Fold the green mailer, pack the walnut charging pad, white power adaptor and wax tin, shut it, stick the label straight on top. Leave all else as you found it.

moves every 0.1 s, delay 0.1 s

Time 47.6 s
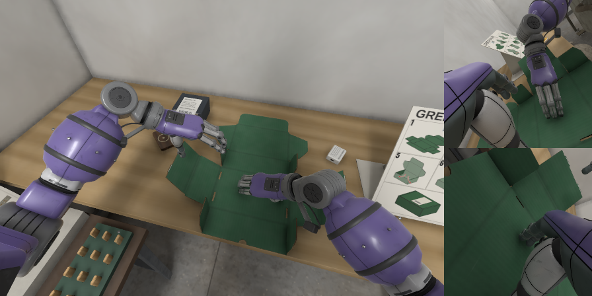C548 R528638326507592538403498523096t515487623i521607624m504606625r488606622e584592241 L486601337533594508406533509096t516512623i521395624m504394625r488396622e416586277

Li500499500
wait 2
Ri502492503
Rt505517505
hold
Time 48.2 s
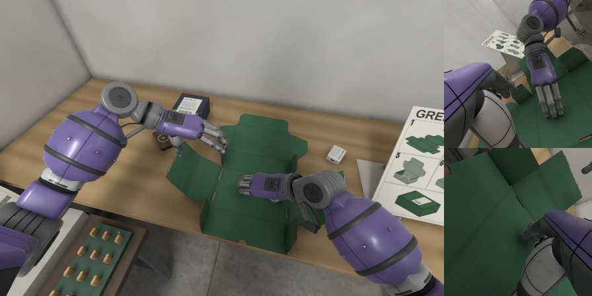C548 R528638326507592538403498523096t515487623i521607624m504606625r488606622e584592241 L486601337533594508406533509096t516513623i521394624m504394625r488393621e416586277

hold
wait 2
L501501502t500497501i500502501r500501500
L504504507500501503500t499488502i500510502m500506500r500507500
L508507513500502505500t499483501i500516501m500512500r500512500
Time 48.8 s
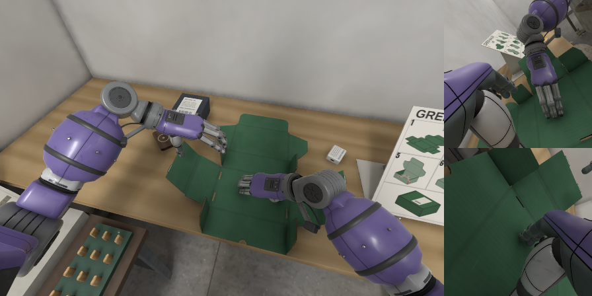C548 R528638326507592538403498523096t515487623i521606624m504606625r488606622e584592241 L486602338533594508406532509096t515511623i521395625m504394625r488394621e417585279

Rt506517505 L510508515500503506500t500486501m500512500r500513500
L511508516500503506500t500489500i500509499m500512500r500513500
L510507515500503506500t500488500i500510500m500512500r500513500
Ri501492503 L510507515500503506500t500488500i500513500m500512500r500512500
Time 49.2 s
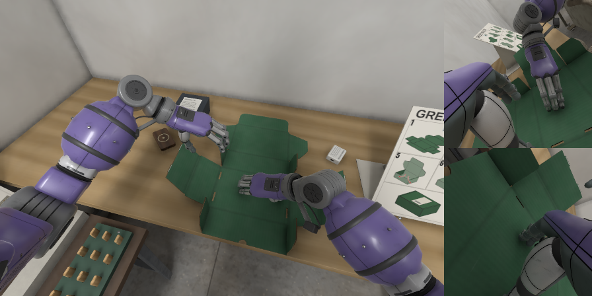C548 R528638326506592538403497523096t515488623i521606624m504606625r488606622e584592241 L490605344525597506404523514067t515493625i521413625m504410625r488411621e423583287

L509507515501503505500t500489500i500512500m500512500r500512500
Rt506516504 L510508515501503505500t500491500i500512500m500512500r500512500
L510508515500503506500t500491500i500511500m500512500r500512500
L510508515500503506500t500491500i500505500m500511500r500505500
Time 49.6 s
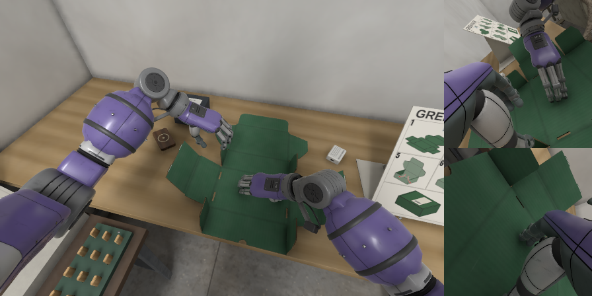C548 R528638326506592538403498523096t515488623i521606624m504606625r488606622e584591241 L494608350517598506403515518037t515479625i521429625m504426625r488427621e430579294

L509508515500503506500t500497500i500504500m500505500r500504500
L510508515500502506500i500501500m500501500r500503500
L509510515500502505500t501494498i500505499m500502499
L507512514499501504500t500498500i500501500m500502500
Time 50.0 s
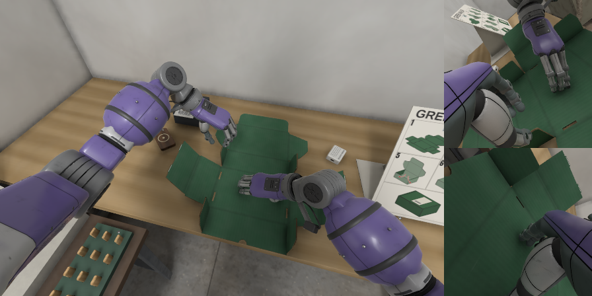C548 R528638326507592538403498523096t515488623i521606624m504606625r488606622e584591241 L497611356508600505403507522026t515474625i521434625m504433626r488433621e438575300

L506513514498501504500t500495499i500503499m500502499
L505513513498500504500t501491498i500505499m500503499
Rt506515503 L505514513498500503500t500501500i500499500m500500501
L504514512498500503500i500497501m500499501
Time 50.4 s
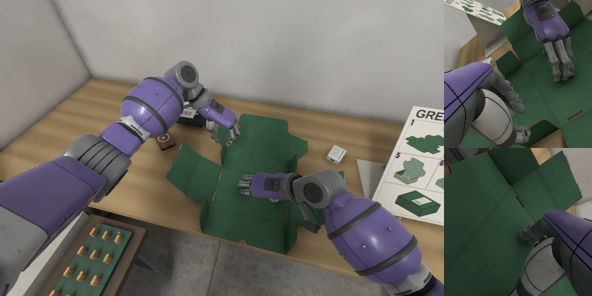C548 R528638326507592538403498523096t515488623i521606624m504606625r488606622e584591241 L499617361502600502403502523014t516466623i521439624m504436624r488434621e446570305

L503512508
L501511503
L500511500
Ri502491503 L500510500
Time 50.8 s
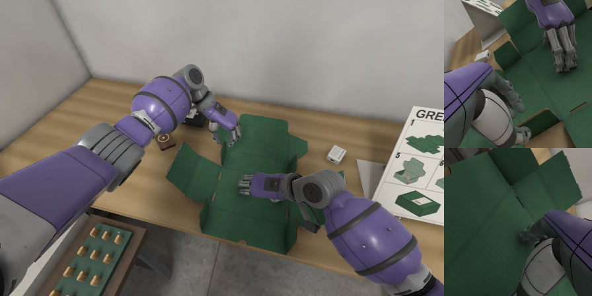C548 R528638326507592538403498523096t515488623i521606624m504606625r488606622e584591241 L500622364500600500403500523022t515471624i521435625m504434626r488434621e450569306

Rt507516504 L501509500
L501509500
L500506500
hold
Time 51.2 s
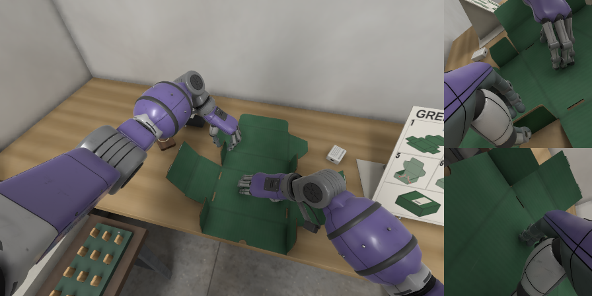C548 R528638326507592538403498523096t515487623i521605624m504606625r488606622e584591241 L500626363500600500403500523022t515471624i521435625m504434625r488434621e451570305

Ri502492502
hold
Ri502493502 Lt500498500i500503500m500503500r499502500
Ri502495502 Lt500496500i500505500m500505500r499504500
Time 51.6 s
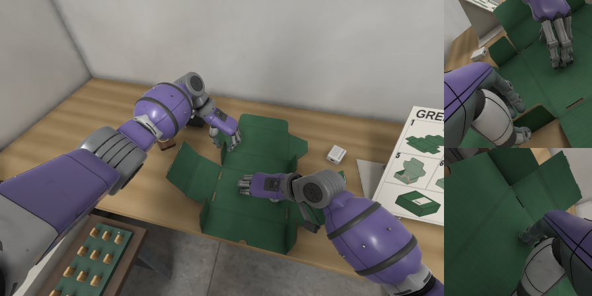C548 R528638326506592538403498523096t515487623i521603625m504606625r488606622e584592241 L500626363500600500403500523022t515471624i521435625m504435625r488434621e451570305

Li500505500m500505500r500504500
Lt500497501i500505500m500506500r500505500
Ri502495502 Lt500497501i500505500m500506500r500505500
Rt507517505i502496502 Lt500496500i500505500m500506500r500505500
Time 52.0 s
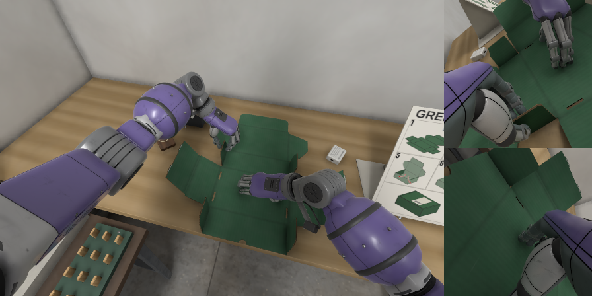C548 R528638326506592538403498523096t515488623i521604625m504606625r488606622e584591241 L500626363500600500403500523011t515467625i521441626m504441626r487440621e451570305

Lt500494500i500506500m500506500r500505500
Lt500494500i500506500m500505500r500505500
Rt506515504 Lt500495500r500505500
L501499496506500499500t500493497i500504498m500503498r500508500
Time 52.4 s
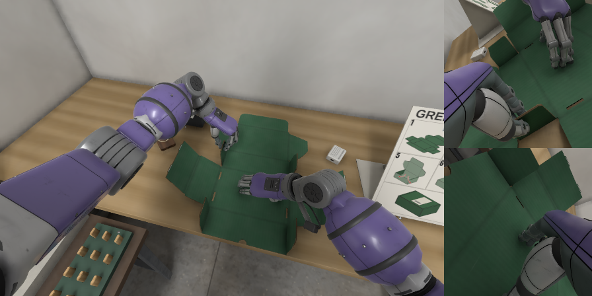C548 R528638326506592538403498523096t515489623i521605624m504606625r488606622e584591241 L500626363500600500403500523001t515463625i521447626m504447626r487446622e451570305

Ri501496502 L500498491512500497500t502483493i499509496m501505497
Rt506514504 L498496487515500496500t503473487i499514493m501508495r501505498
L497496486516500496500t504471486i499514493r501505498
L497497485517500495500i498515493m500509496
